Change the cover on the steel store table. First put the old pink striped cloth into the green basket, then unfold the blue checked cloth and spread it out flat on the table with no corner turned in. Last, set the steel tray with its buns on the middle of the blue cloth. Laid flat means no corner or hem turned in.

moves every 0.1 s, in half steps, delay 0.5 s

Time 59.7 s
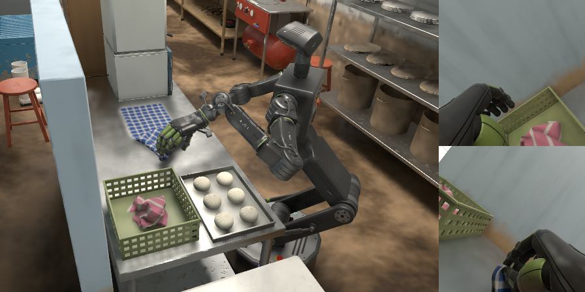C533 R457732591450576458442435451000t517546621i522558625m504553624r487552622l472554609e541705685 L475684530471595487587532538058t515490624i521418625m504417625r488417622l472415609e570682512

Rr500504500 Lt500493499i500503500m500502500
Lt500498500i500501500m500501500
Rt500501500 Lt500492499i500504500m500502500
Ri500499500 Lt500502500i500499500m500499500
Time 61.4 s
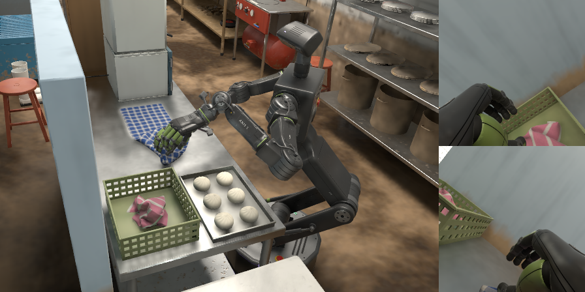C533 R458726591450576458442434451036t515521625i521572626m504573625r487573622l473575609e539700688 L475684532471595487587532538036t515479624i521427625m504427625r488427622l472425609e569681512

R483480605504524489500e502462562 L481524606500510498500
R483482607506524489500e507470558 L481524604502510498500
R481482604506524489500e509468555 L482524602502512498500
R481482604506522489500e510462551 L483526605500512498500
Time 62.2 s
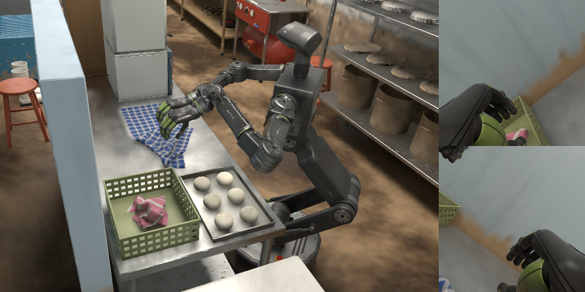C533 R456710620450582472428442462036t515521625i521572626m504573625r487573622l473575609e538685710 L470691560472595490590530530036t515479624i521427625m504427625r488427622l472425609e551677515

R492502600504518493500 L518526604501510496500
R495512599501516494500e520496541 L530528604501510496500
R497516595499514494500 L537528601501510496500
R497516595501514494500 L539528602501510496500e436498577
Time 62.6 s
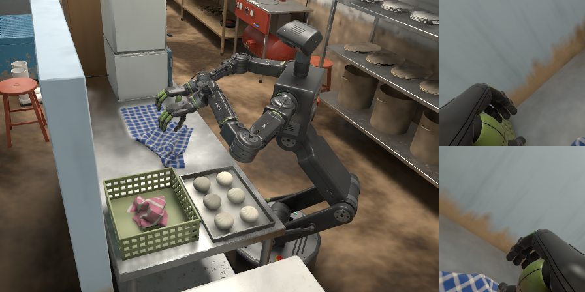C533 R452707644452586484418449474036t515521625i521572626m504573625r487573622l473575609e541678721 L467697583472596493593528522036t515479624i521427625m504427625r488427622l472425609e534673523

R497518595501514494500 L537528601501510494500e440498586
R497518595501514494500 L535528601501510494500e445502593
R497518595501516494500 L537530601501510496500e450508598
R497516595501516494500 L537528601501510496500e457510602
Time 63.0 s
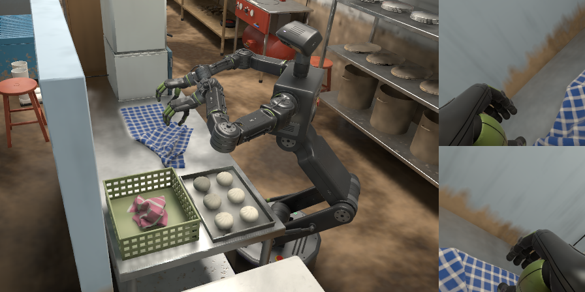C533 R450708667456589492412455485036t515521625i521572626m504573625r487573622l473575609e545676731 L470704605475597496595526515036t515479624i521427625m504427625r488427622l472425609e517673536

R497522595501514494500 L539530602501510494500e467492606
R498516591501514494500 L538528597501510494500e477470604
R499514587501514494500 L535524591501508496500e484474593
R499510565501510496500 L527520569500506498500
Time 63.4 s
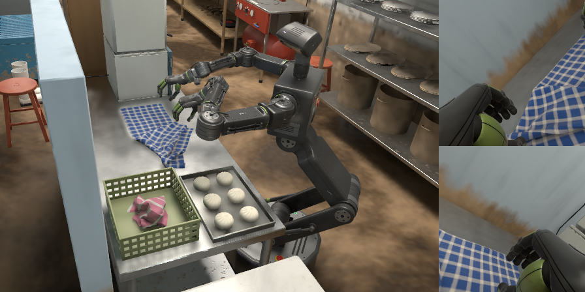C533 R449713690460592498409460496036t515521625i521572626m504573625r487573622l473575609e552676742 L479711630478598498597522507036t515479624i521427625m504427625r488427622l472425609e501673560

R500506543500506498500 L518512544500506498500
R501502516 L508504520
R502500502500502500500
hold
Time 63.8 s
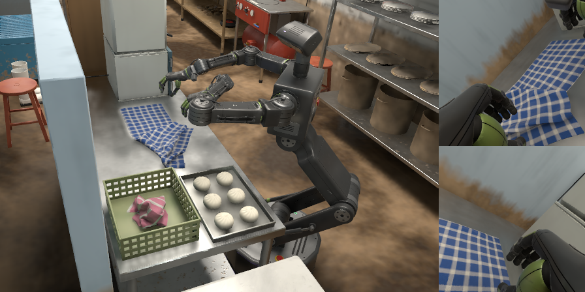C533 R449717709464593502407464505036t515521625i521572626m504573625r487573622l473575609e556677746 L486717649481598499598519501036t515479624i521427625m504427625r488427622l472425609e496671577

hold
hold
hold
L502498498
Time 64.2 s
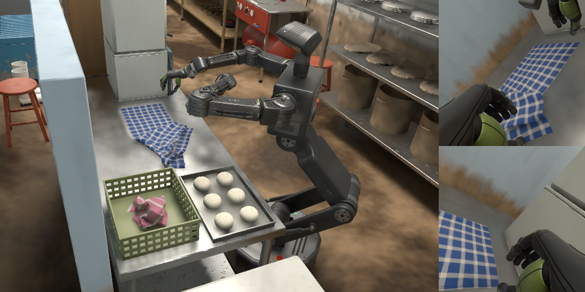C533 R448719719466594504407466510036t515521625i521572626m504573625r487573622l473575609e558678748 L490721660483598500598517497036t515479624i521427625m504427625r488427622l472425609e495671588

R503496496
L503498496
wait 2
L502498500
R498500502500500502500 L498502502500498502500
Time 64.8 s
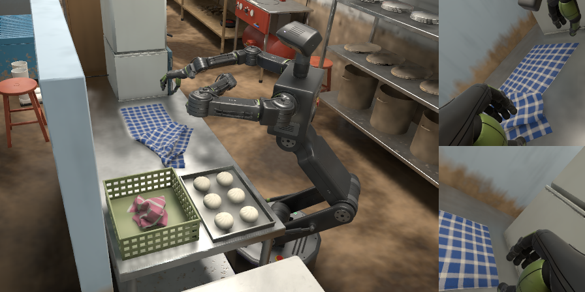C533 R448719719466594504407466511036t515521625i521572626m504573625r487573622l473575609e558678748 L490721660483598500598517497036t515479624i521427625m504427625r488427622l472425609e495671588

R487508504501500504500 L491510504500496502500
R472520509502500511500 L480524508499490506500
R452534515502502519500 L467542514500484510500
R437546520502504523500 L458556518500480512500
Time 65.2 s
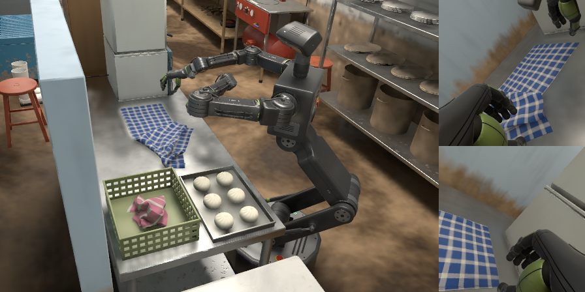C533 R448719719466594504407466511036t515521625i521572626m504573625r487573622l473575609e558678748 L490721660483598500598517497036t515479624i521427625m504427625r488427622l472425609e495671588

R430554523503502525500 L451564521499478514500
R443554519504502523500e473558444 L460560516500482512500e502532543
R467544510 L478546508
R487530502 L493532503502498502500
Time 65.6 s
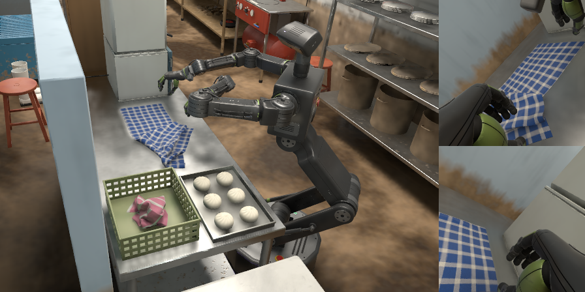C533 R443722721460592505409460510036t515521625i521572626m504573625r487573622l473575609e556680746 L486725661479598499598521502036t515479624i521427625m504427625r488427622l472425609e495673590

R496526499 L502528498
R498520500 L502522498
R500514500 L502514500
R500506498 L502508500
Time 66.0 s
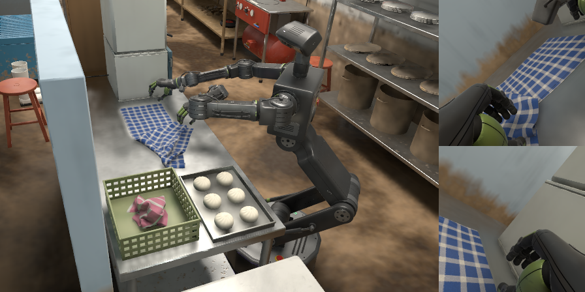C533 R429734725447584507416446511036t515521625i521572626m504573625r487573622l473575609e550694735 L476739665471596495594529516036t515479624i521427625m504427625r488427622l472425609e496681599

hold
R500502500t500499500
R500502500 Lt501502501
hold
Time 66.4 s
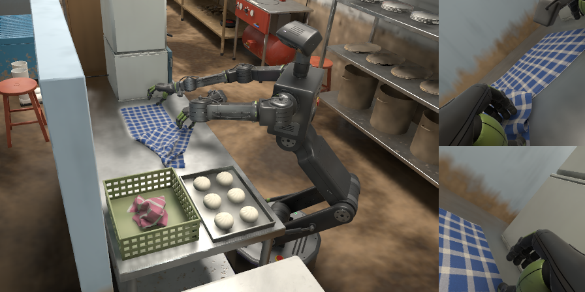C533 R428739726446584507417446511036t515521625i521572626m504573625r487573622l473575609e549697732 L476744665471596495594529516036t515479624i521427625m504427625r488427622l472425609e496684600

R504502501t500498500 L502504498500500502500t501503501
R508502500 L505504497499498504500
R518504500t500497500 L511504496496498507500
R531504500 L522504494496498511500t501504501
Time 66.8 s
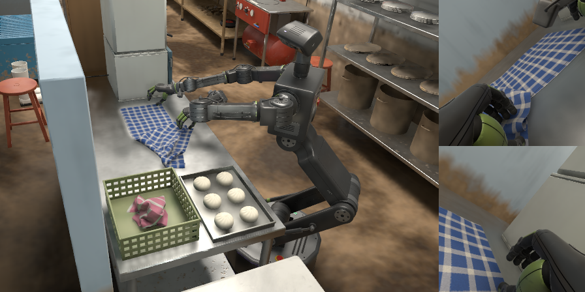C533 R428740725446584507417446511035t515522624i521572626m504573625r487573622l473575609e548697731 L476744665471596496594529516035t514477624i521427625m504427625r488427622l472425609e496685600

R545502501t500494501 L535504491496496511500e504502523
R557500501 L546502485498494512500t499508501e503490527
R563500500t499492502 L553502482496492509500t498511501e504482533
R566502499t499491502 L553502478497492505500t497512501e505468538
R566502495t499491501 L551502471498492502500t496514502e505456536
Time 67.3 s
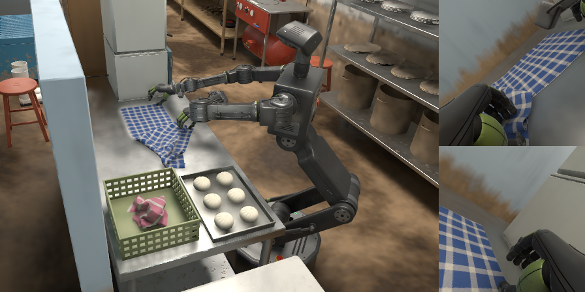C533 R430740725446584507417446511033t515525624i521572626m504573625r487573622l473575609e550698733 L477744665469595495593532517034t516476624i521427625m504427625r488427622l472425609e496685601

R567502493500500500500 L544504464498490498500t495514502
R567502493t499490501e546506536 L541504459499488494500t494515502e505464517
R567500493t499489501e546502534 L542506455499490494500t493516501e505458517
R560494494e539498528 L536498460499492494500t492517501e506466509
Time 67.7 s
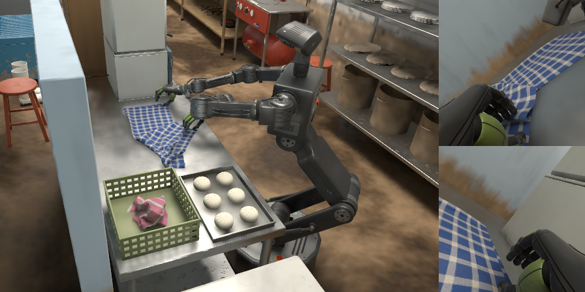C533 R440741725446584507417446511033t516524624i521572626m504573625r487573622l473575609e559701743 L484744662461592492589540520030t518472623i521427625m504427625r488427622l472425609e497684607

R544478495t499490501 L529484469497494493500t491517500e504466503
R525458497t499492500 L518464481499496496500t492515500e504458499
R509442498t499500500 L508448491t496505500e505452495
R501444496499498494500t500506499 L499446496501494496500t502492500e503456484
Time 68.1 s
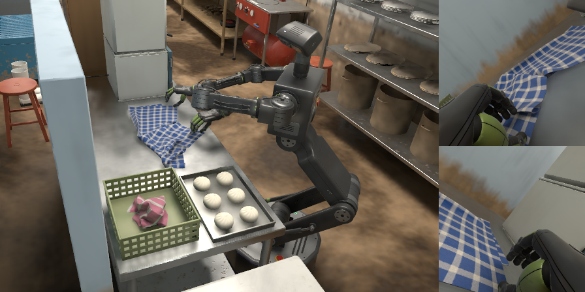C533 R454741724446584507417445511034t515524624i521572626m504573625r487573622l473575609e569704752 L493743656461592489588540527031t519474624i521427625m504427625r488427622l472425609e498675612

R498456491500494482500t501507500 L491456496504486489500t504489500e501462474
R496468487500490471500 L487464493509478484500t504490499e502462470
R493468484498490467500t500503500 L485466493512476480500e504456468
R495472485498490467500 L485470495512476480500e506456469
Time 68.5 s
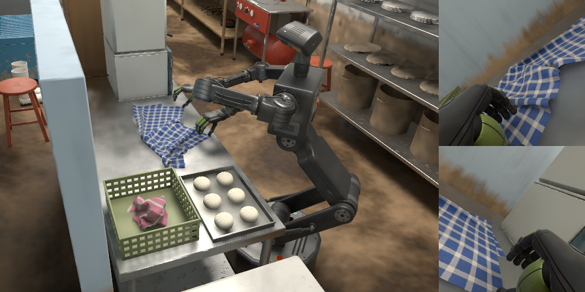C533 R463735723446584507417445511044t514514625i521572626m504573625r487573622l473575609e575700757 L499738650464593488587538531049t511491625i521427625m504427625r488427622l472425609e499664612

R497472485498490469500 L487472495510476480500t501499500e509460475
R498476489497492473500 L489476496509480484500e509466477
R498482491498494481500 L493482496506486489500e507474485
R500490492500496490500 L496488497503492495500e505484493
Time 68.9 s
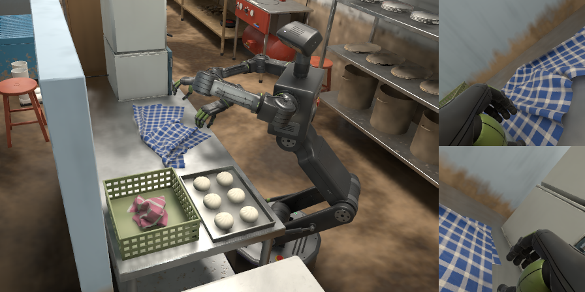C533 R463727722456590505411456508037t515520625i521572626m504573625r487573622l473575609e572690758 L498730649472595488586530541039t514481625i521427625m504427625r488427622l472425609e499658608

R501494496501498496500 L500494498e502494498
L502498498500498500500
hold
hold
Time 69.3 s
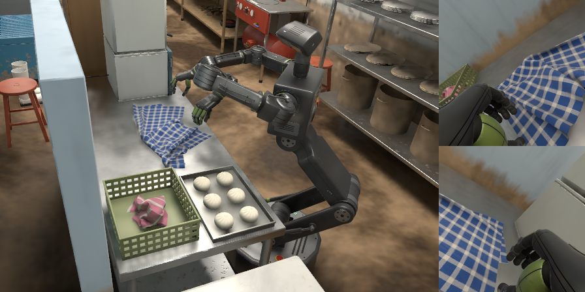C533 R462722719478597501403478502036t515521625i521572626m504573625r487573622l473575609e565678755 L495725649488599492581514557037t515479624i521427625m504427625r488427622l472425609e501649602

R500504498500500498500t500490500i500510500m500510500r500510500l500510500 L498504498500498498500t500512500i500489500m500489500r500489500l500489500
R497512495501500496500t500484500i500516500m500516500r500513500l500516499 L499512496501494496500t500516500i500484500m500484500r500484500l500485500
R489522494504498493500r500513500l500514499 L495522493503490495500
R483530493506496489500r500508500 L493530493504484493500
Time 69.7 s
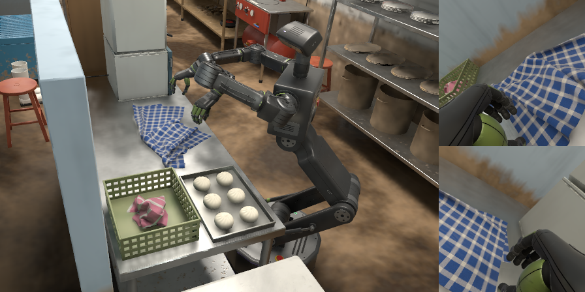C533 R462721719483598500402483501036t515521625i521572626m504573625r487573622l473575609e564677753 L494723649491599493579511561037t515479624i521427625m504427625r488427622l472425609e502647601

R482536490507494487500 L491536492504482493500l500498500
R482538490507494485500i500501500l500499500 L493538493502480490500l500499500
R483538493507496487500l500499500 L495538493502482492500
R487540493504496491500 L495538495503486495500
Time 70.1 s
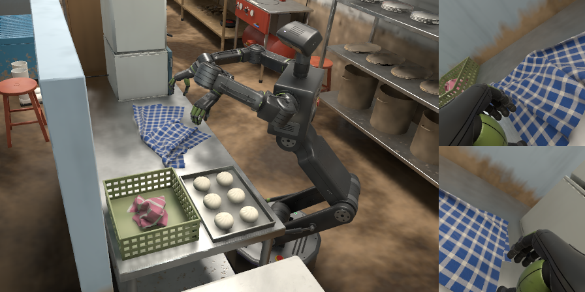C533 R462722718484599500401484500052t515513625i521581626m504581626r487581622l473584609e563677753 L494725648493600493577510562054t515488624i521418625m504418625r488418622l472415610e501648601

R493538496503498495500l500501500 L498538498503492496500
R498534498 L500534498e496518507
R502528498 L502528498e498510508
R502522498 L502520500500500500500
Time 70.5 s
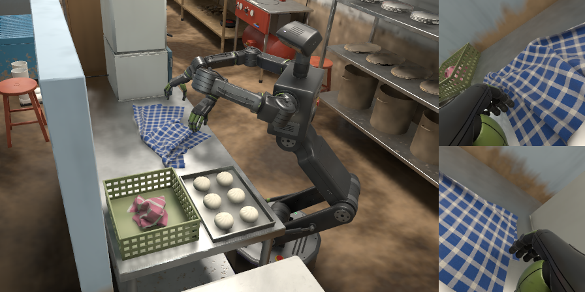C533 R458730717494600504400494496068t515505625i521588626m504588625r487589622l473591608e556679746 L493733647500600495569504572068t515495624i521412625m504411625r488411622l472410609e499654601

R502514498 L502514500
R502506498
L500502498
hold
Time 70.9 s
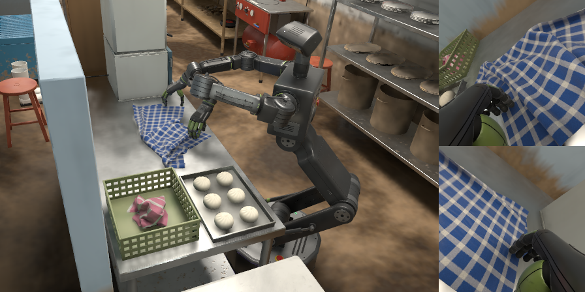C533 R456739716499600507400499495068t515505625i521588626m504589625r487589622l472591608e552683741 L492741646503600496564501577068t515495624i521412625m504411625r488411622l472409609e498659601

hold
hold
R502498500 L502498500
R502502500 L502502500
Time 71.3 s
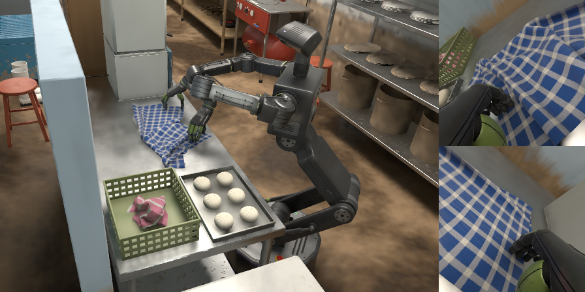C533 R456743716499600507400499495068t515505625i521588626m504589625r487589622l473591608e552685741 L492745647504600496564501577068t515495624i521412625m504411625r488411622l472409609e497661602

R502504500 L502504498
R500504498 L502504498
R500506498 L502506498
R502506500
hold
Rt501501500 L502504498i500500501
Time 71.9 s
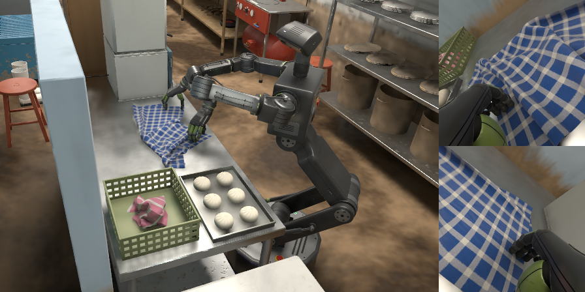C533 R456743716499600507400499495068t515505625i521588626m504589625r487589622l473591608e552685741 L492745647504600496564501577068t515495624i521412625m504411625r488411622l472409609e497662602

Lm500500501
Ri500501500
hold
hold
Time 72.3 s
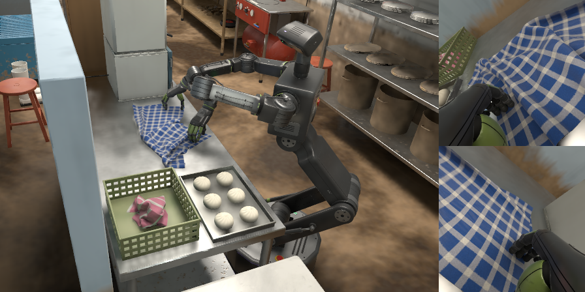C533 R456743716498600507400499495069t515505625i521588626m504588625r487589622l473591608e552686741 L492745647503600496564502577068t515495624i521412625m504411625r488411622l472409609e497662603

L502504498500500500500
R502508498
hold
Li500499499
Rt501502499i500502499
hold
Rt502502500 Lt500501501m500500499
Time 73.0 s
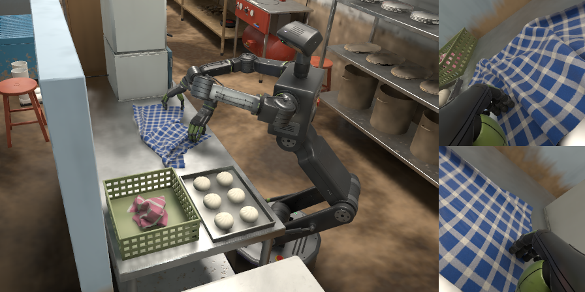C533 R456743716498600507400499495069t515504624i521588626m504588625r487589622l473591608e552686741 L492745647502600495564503577068t515495624i521412626m504411626r488411622l472409609e497662603

R502506500
Rt501508501i500493501m500495500r500496500l500493501 Lt500495500i500506500m500505500r500505500l500506501
L502506498t500497499
Rt500507500r500496500l500494500 L502504498498500500500i500506500m500505500r500505500l500505500
Rt500501500i500495500m500495500r500495500l500496500 Lt500495500i500506500m500505500r500505500l500504500
R502506498m500495500l500496500 Lt500494500i500506500m500505500r500505500l500504500
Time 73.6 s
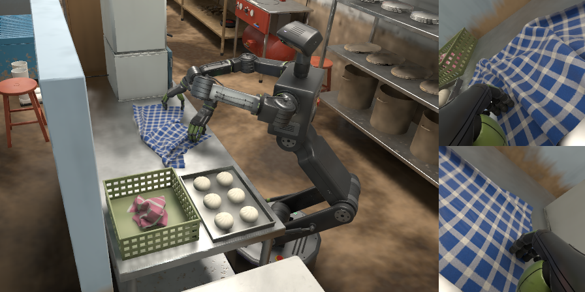C533 R456743716498600507400499495069t515504624i521589625m504589625r487589622l473591608e552686741 L492745647502600495564502577069t515495624i521411625m504411625r488411622l472409609e497662603

Ri500495500m500495500r500495500l500495500 L502504498m500505500r500505500l500504500
Ri500495500m500495500r500495500l500496500 Lt500493500i500506500m500505500r500505500l500504500
Rm500495500r500495500l500496500 Lm500505500r500505500l500504500
R504508499i500495500m500495500r500495500l500495500 Lt501493500m500505500r500505500l500504500
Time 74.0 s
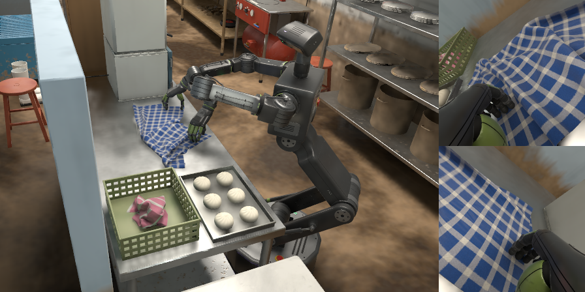C533 R456743717498600507400499495064t515506624i521585626m504584625r487585622l473583609e552686741 L492746647503600495564502577064t515494624i521415625m504415625r488416622l472416609e497662603

Rm500495500r500494500 Lm500505500r500505500l500504500
Rm500495500r500494500l500496500 Lt501493500i500505500m500505500r500505500l500504500
Ri500495500m500495500r500494500l500495500 Li500505500m500505500r500505500l500504500
Ri500500499m500495500r500494500l500495500 Lt500494500i500500501m500505500r500505500l500504500
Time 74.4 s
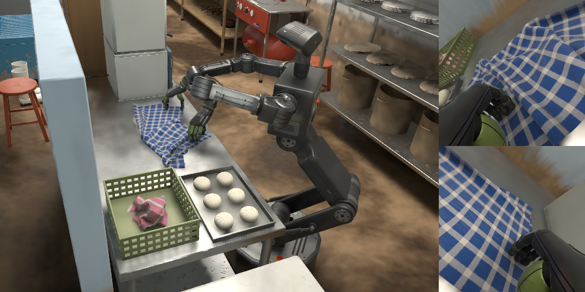C533 R455743716498600507400499495061t514505624i521583625m504579625r487579622l473578609e552686741 L492745646502600495564502577060t514492624i521417625m504419625r488422622l472420609e497662603

Rm500495500r500494500l500495500 Lt500499500i500499500m500506499r500505500l500505500
Rm500495500r500494500l500495500 Lm500506500r500505500l500505500
Ri500500501m500494500r500494500l500495500 Lm500505500r500505500l501506500
Rt501507500i500497501m500498499r500505499l500505500 Lm500505500r500505500l501506500
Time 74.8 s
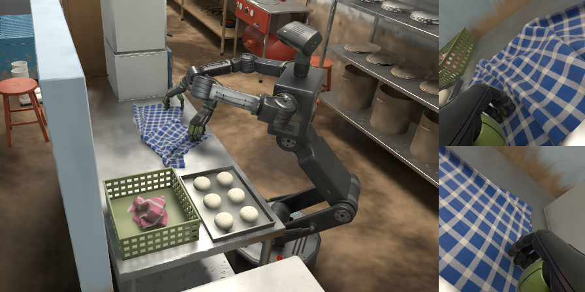C533 R455743716498600507400498495058t514505624i521582625m504572625r487572622l473573609e552686741 L492745646502600495564502577053t515490624i521420625m504422625r488429622l472426609e497662603

Rt501517499i500493500m500496498 Lm500505500r500505500l500506500
Rt502526498i500488499m500493498r500506500l500506500 Lm500505500r500505500l500506500
Rt502528497i500485498m500493498r500501500l500500499 L504504501t501493500i500502500m500502499r500491500l500491500
Rt502525496i500486498m500492498r500496500l500496500 Lt501483499i500508500m500504499l500490500
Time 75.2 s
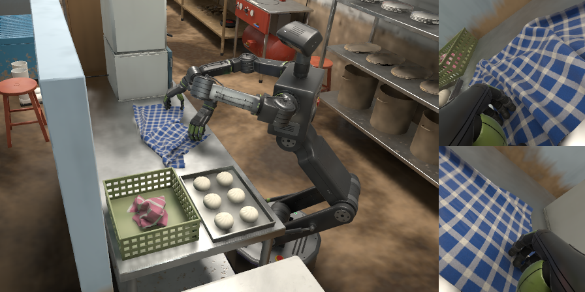C533 R455743716498600507400499495056t514505624i521582625m504570626r487565622l472567609e552686741 L492745647502600495564503577049t514487624i521420625m504428625r488434622l472431610e497662603

R502506500t502521496i500488498m500492499r500492500l500493500 Lt502475496i500512499m500506498r500491500
Rt502516496i500491498m500492499r500491500l500492500 Lt502474495i500514498m500507498r500499500l500499499
Rt501509498i500491499m500493500r500493500l500493500 Lt502481495i500515497m500507498r500504500l500504500
Rt500506499i500491499m500493500r500494500l500493500 Li500514498m500507499r500505500l500505500
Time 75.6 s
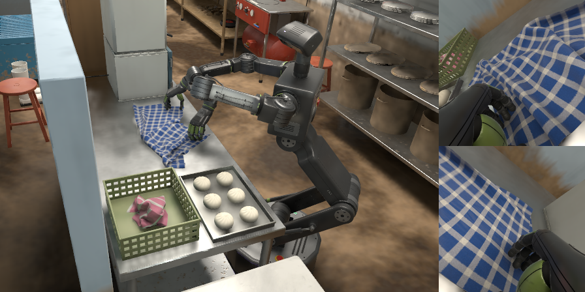C533 R456743716498600507400499495045t514512624i521579625m504565624r487569621l472571609e552686741 L492745646502600495564503577049t515488624i521420625m504429626r488441622l472439610e497662603

Rt500505499r500495500 Lt500494499i500512498m500506500r500506500l500506500
R506504499t500506498i499492498m500493498r500494500l500495500 L506502501i500509499m500505500r500505500
Rt500507498i499492498m500493498r500494500l501495500 Lt500496500i500509499m500504500r500505500l500505500
Ri499492498 Lt500495499i500507499m500505499r500504500l500504500
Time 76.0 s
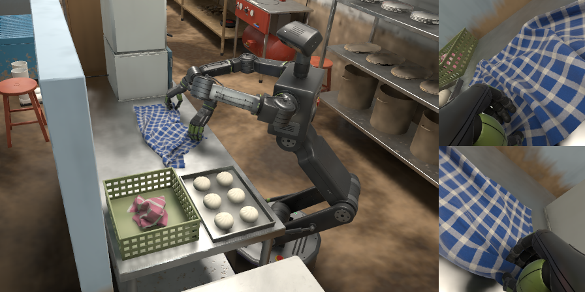C533 R455744716498600507400499495007t516538620i521565623m504556623r487562622l472565609e552686741 L492745646502600494564503577022t516466621i521424625m504435624r488431622l472429609e497662603

R504504501t500508497i500492498m501493498r500497500l500496500 Lt500494498i500507498m500505499r500504500l500505500
Rt500509497i500491498m501493498r500497500l500497500 Li500508498m500505499r500504500
Ri500491498m501492498l500497500 L504502501t500493498m501505499l500503500
Rt500510496i500490497r500497500l500497500 Li499508498m501505499r500503500
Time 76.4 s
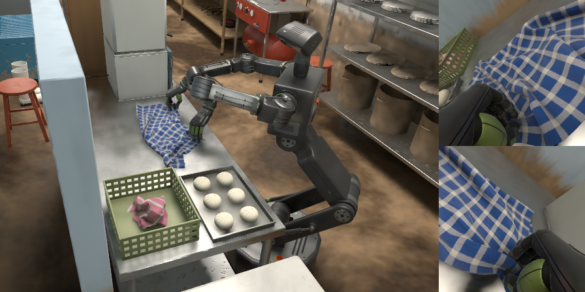C533 R455744716498600507400498495000t517542620i521559623m504551624r487555622l472558609e552686741 L492746646502600495564503577002t517457619i521437623m504443623r488438622l472436609e497662603

Rt500511496i500490497l500497500 Lt500492497i499509498m501506498l500502500
Rt500512496i499490497m501493497 Lt500491497i499510498m500507498r500502500l501502500
Ri499490497 Lr500502500l501502500
Rt500513495i499489496 Lt500490496i500510497m500507498l500502500
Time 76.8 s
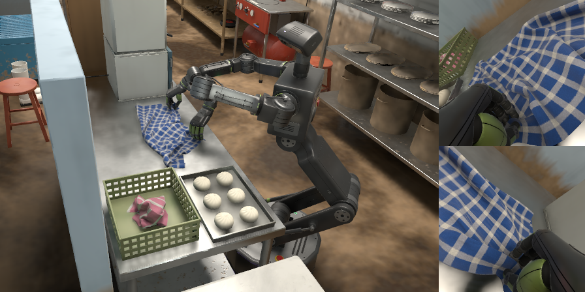C533 R455744716498600507400498495000t517542620i521558624m504548625r487550622l472552609e552686741 L492746646502600495564502577000t517456620i521439624m504445624r488443622l472441609e497662603

Lt500489495i500511496m500508497r500502500l500502500
Rt500514495i500488496 Ll500502500
Lr500502500
R506500501 L504498501m501507497
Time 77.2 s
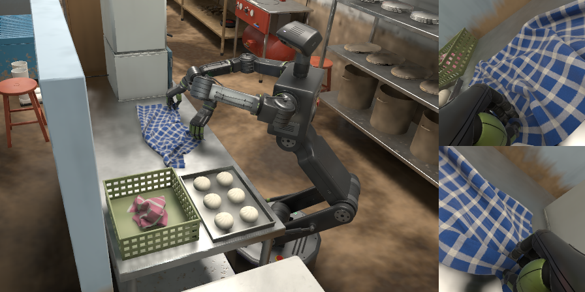C533 R455743716498600507400498495000t517542621i521556625m503547625r487547622l472549609e552686741 L492745646502600495564503577000t517456621i520440625m504446625r488446622l472444609e497662603

R506492501t500514494 L504488501t500488495
R504474501i499487495 L504470501t500489496
R502450500t500514494 L502450498l500501500
R498432500500498502500 L500434490500502502500t500488496m501507497
R494426499499498506500 L496426479499506504500i499511497r500501500
R488422500496498509500 L487424463497512505500t500488495e512448451
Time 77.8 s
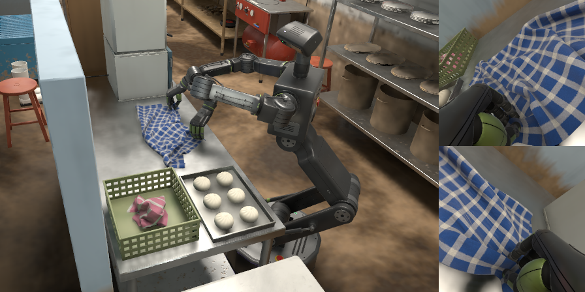C533 R456743716498600507400499495000t518542622i522557625m503546625r487547622l472549609e552686741 L492745646502600495564502577000t517456620i521441625m503448625r488449622l473447609e497662603

R483420503495496513500 L482422447496520507500m501508496l500501500e517446434
R479418504495496517500 L478420436496524509500t500487494i500512495m501509496r500501500e523450417
R477420502495496517500 L477420432496524511500l500501500e528456412
R477418502494496519500 L477420432496524511500l500501500
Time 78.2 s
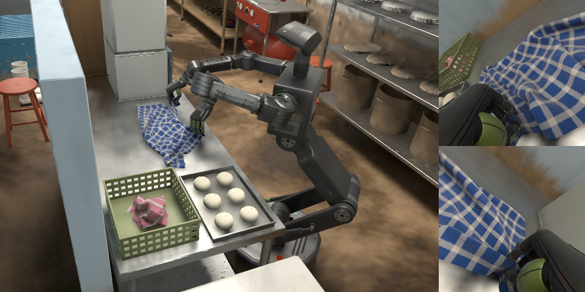C533 R455732717497600506400498494000t518542622i522556625m503546625r487547622l472549609e553680742 L492734645502600495565503576000t517456621i521441625m504448626r488449622l472447609e499654598

R477420502494496519500e498476498 L476420434494524511500i499512496
R479420504495496517500e499476496 L478420436494524511500
R479420502495494517500e497478493 L480418439496524511500
R479418502494496519500 L482416439496522511500t500486494r500501500
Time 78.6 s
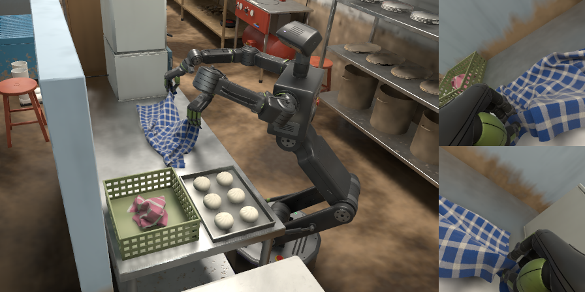C533 R451717717488599503401489492000t518542622i522556625m503546625r487547622l472549609e553676743 L487719635496600493574507567000t517456621i521441625m504448626r488450622l472448609e502645586

R479414502496500520500 L484412440493518513500
R482412500498502522500 L485412442493514515500
R482412500498504522500 L486410446495514517500
R482412498498504522500 L488408449495512517500
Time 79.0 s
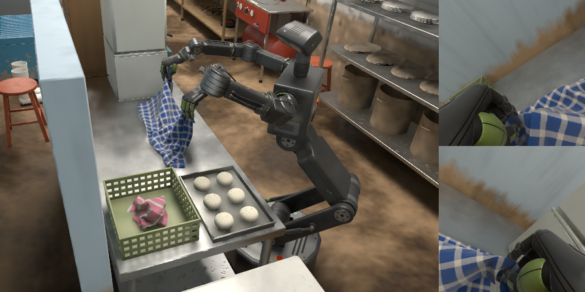C533 R445700717475597499404475489000t518542622i522556625m503546625r487547622l472549609e553671743 L481702621487599491584516552000t517456621i521441625m504448626r488451622l472449609e510638565

R482410498498504522500 L490408449493512517500e544512454
R482410498498506522500e494468480 L490408449493512517500e541514459
R484410499498506522500e494466478 L490406449495512517500e534518464
R484408499497504524500e493470476 L490406449495512517500e527522469
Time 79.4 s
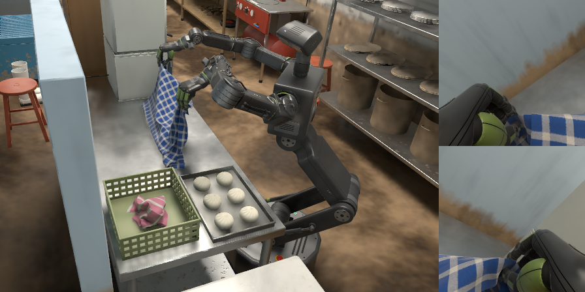C533 R440681717461592495409461489000t518542622i522556625m503546625r487547622l472549609e553666741 L477683608477597491589525539000t517456622i521442625m504448626r488451622l472449609e520639546

R482412500497504524500e490474469 L490408449495512517500e515528475
R476420497499506524500 L486418448495510517500e506534479
R469434492499508526500 L478430445492510519500e504538478
R460460486498510528500 L470456447494508521500
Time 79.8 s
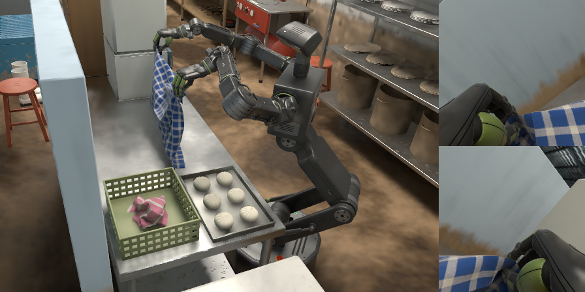C533 R435662717447585496416447493000t518542622i522556625m503546625r487547622l472549609e551660738 L473664597465593490588537529000t517456622i521442625m504448626r488452622l472449609e529642535

R453488482500512533500 L464486454495504524500
R449508480500512533500 L463506460496502522500
R449516478500510531500 L462514464494500519500
R457516481501508527500 L469514471496500518500
